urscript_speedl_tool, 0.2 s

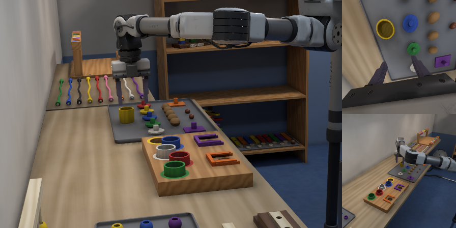R -133 388 1676, 1 100 -1, 99 -1 16, 66. Base. Camera 481, -1 25 97, 100 5 0

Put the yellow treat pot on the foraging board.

speedl(in_tool([0.220, -0.047, 0.015, 0.00, 0.00, 0.00]), a=5)
rq_move(102)
set_base([0.000, 0.000, 0.00])
